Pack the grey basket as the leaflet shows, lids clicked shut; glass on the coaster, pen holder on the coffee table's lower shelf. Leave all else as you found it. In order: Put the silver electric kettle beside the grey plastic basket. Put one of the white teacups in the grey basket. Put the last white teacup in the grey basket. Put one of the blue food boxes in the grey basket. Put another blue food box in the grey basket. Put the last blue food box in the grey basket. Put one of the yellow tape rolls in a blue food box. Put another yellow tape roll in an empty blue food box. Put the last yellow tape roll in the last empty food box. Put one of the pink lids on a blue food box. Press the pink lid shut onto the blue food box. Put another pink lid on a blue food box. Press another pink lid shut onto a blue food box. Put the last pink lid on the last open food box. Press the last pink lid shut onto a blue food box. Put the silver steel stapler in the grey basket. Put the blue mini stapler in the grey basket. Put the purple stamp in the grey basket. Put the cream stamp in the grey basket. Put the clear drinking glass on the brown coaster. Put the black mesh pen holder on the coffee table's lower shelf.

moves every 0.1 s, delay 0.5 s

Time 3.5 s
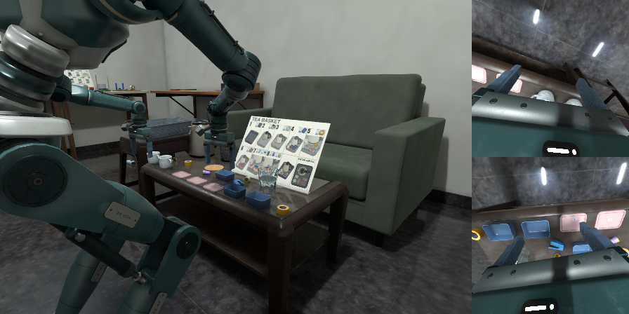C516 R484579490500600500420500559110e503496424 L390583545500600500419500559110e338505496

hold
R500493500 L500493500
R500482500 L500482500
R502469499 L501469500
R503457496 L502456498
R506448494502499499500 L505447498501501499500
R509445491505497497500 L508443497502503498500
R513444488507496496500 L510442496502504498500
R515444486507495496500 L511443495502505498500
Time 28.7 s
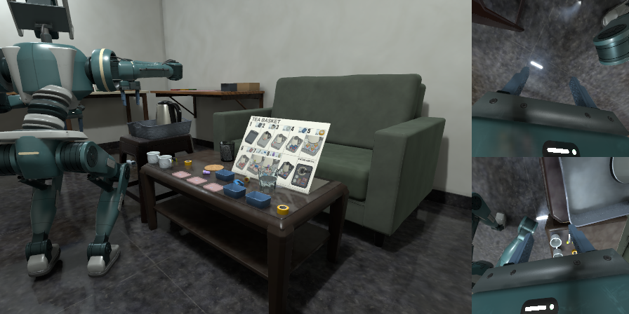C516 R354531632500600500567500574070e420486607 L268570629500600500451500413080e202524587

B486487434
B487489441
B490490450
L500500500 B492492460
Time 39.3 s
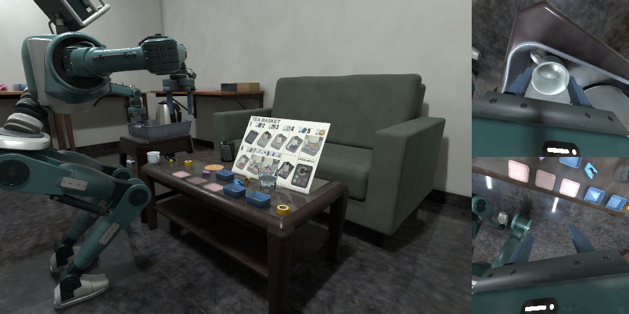C516 R447531504500600500596500472070e452486429 L340571681500600500549500587068e289500628

hold
L500490500
L500479500
L502469497
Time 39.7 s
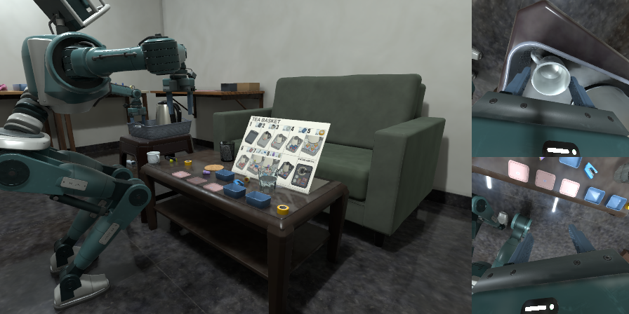C516 R447531504500600500596500472070e452486429 L340572681500600500549500587075e289500628

L505464491500499500505
L512464478500494500500
L520468464500487500500
L523478457500475500500
L524489455499465500500
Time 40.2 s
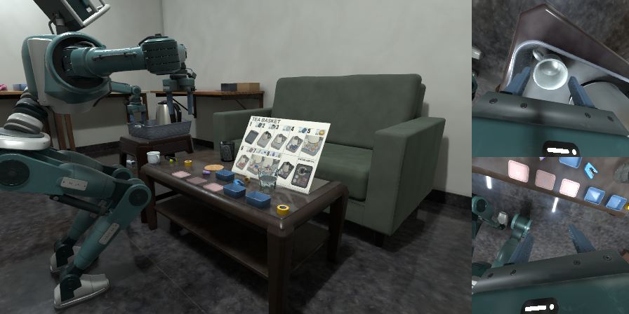C516 R447531504500600500596500472070e452486429 L340565681500600500549500587075e288498628

L524497457499460500500
L523501460499459500500e505500503
L520503463499459499500
L519504466499459499500
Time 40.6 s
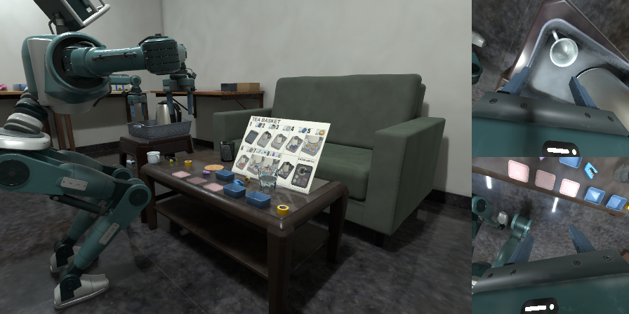C516 R447531504500600500596500472070e452486429 L347550669500600501535499594080e284494627

L518506467499460500500
L518506468499460500500
L518506468500459500500
L517507469500459500500
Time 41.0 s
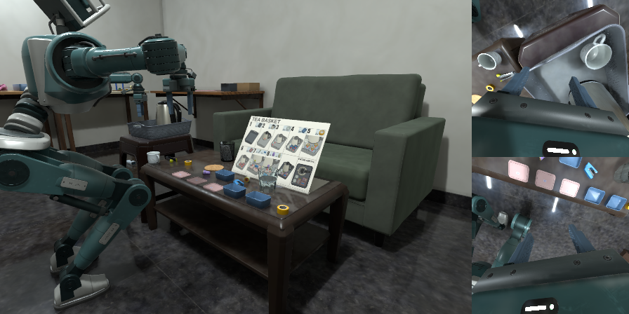C516 R447531504500600500596500472070e452486429 L357549651500600501476499597080e285493627

L517508469500459499500
L518509469500459499500
L518511468499459500500
L518513468499460500500
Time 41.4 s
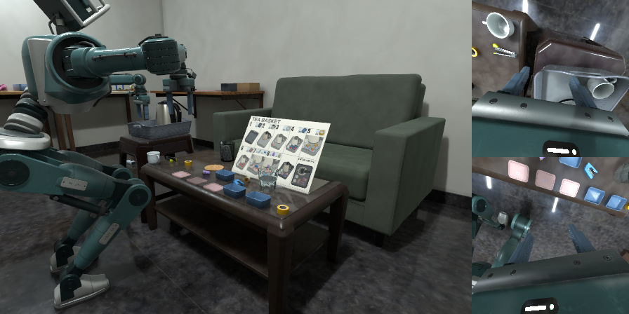C516 R447531504500600500596500472070e452486429 L365551636500600500425500566080e289496629

L518517467500460500500
L519521465500459499500e527518499
L520529465500460499500
L520537467500464499500
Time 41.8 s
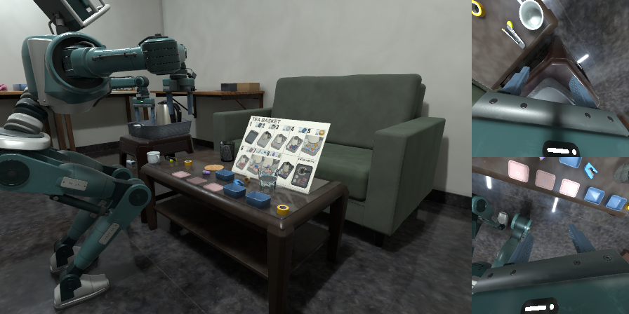C516 R447531504501600500596500472070e452486429 L373555622500600501400500509080e297501630

L515542474500477500500
L509542483500490500500
L505534491
L502523497
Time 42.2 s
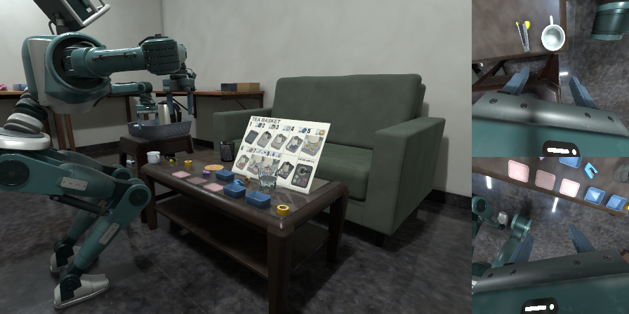C516 R447531504500600500596500472070e452486429 L381563607500600500413500450080e308510630

L500511500
L500503500
hold
hold
